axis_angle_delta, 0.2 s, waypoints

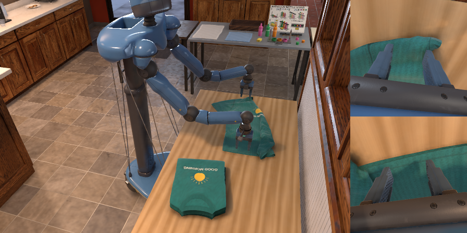R 640 -181 844, 0 0 -100, -100 1 0, 60. L 593 418 845, 0 0 -100, 100 -7 0, 54. Base. Camera 686 -1541 2034, -27 77 -58, 95 30 -4

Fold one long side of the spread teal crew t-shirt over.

right position: -0.2 0.2 -1.2
left position: 0.0 -0.1 -1.3; rotation: 0.39 -0.21 -0.90 1.1
base: 0.0 0.0 0.0
